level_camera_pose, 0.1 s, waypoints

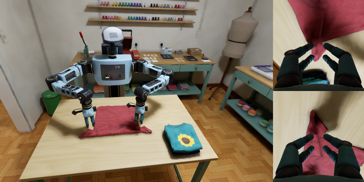R -283 706 711, 1 100 -4, -42 4 91, 23, tips 19 -20 131, 19 20 131, -19 20 131, -19 -20 131. L 46 705 753, 0 100 -5, 19 5 98, 25, tips 19 20 131, 19 -21 131, -19 -20 131, -19 20 131. Base. Camera 788, 2 53 85, 100 -4 0
R429677428501600496458504591023t500500500i500500500m500500500r500500500 L512676438500600495519505598025t500500500i500500500m500500500r500500500 B500500500

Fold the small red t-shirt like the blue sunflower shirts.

R434678430501600497453503588024 L505678439500600497526503597024
